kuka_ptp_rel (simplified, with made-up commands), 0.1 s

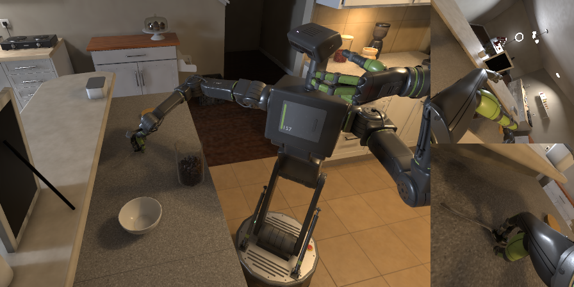R joints -36 84 22 86 -131 80 -80, 323 -694 931, 0 0 -100, -14 -99 0, 27, tips 15 26 125, 24 68 126, 6 68 125, -10 40 66, -21 39 59. L joints 86 30 -12 99 -82 79 -72, 394 90 1526, -27 -96 10, -93 29 23, 96, tips 15 12 123, 23 -106 124, 6 -106 125, -10 -40 66, -21 -38 60. Torso joints 473. Camera 1005 161 1727, -69 -42 -60, -52 85 0

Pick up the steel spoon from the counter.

R: PTP_REL {A1 -0.10, A2 0.53, A3 -0.85, A4 -0.10, A5 0.44, A6 -0.63, A7 0.67}
R: GRIP(27.0)
